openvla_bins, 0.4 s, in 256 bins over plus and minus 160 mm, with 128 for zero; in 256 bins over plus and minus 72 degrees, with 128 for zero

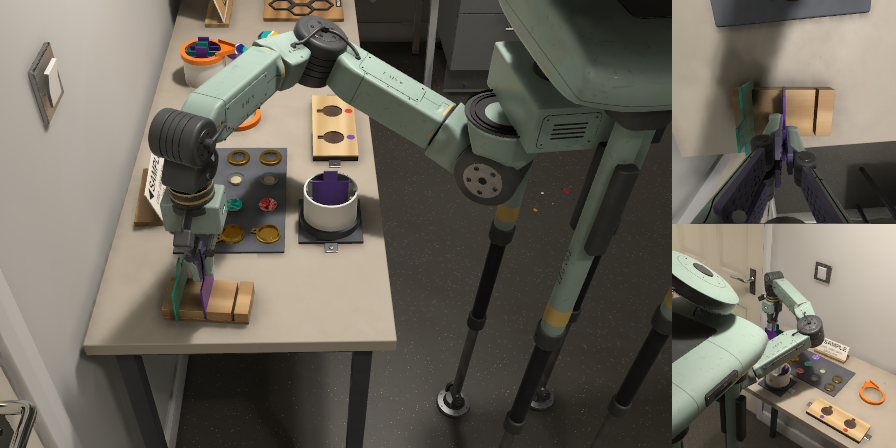R -207 65 1069, -2 73 68, 100 5 -3, 2. Base. Camera 886, 2 -73 -69

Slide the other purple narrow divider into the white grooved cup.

138 88 100 129 126 127 0 128 128 128
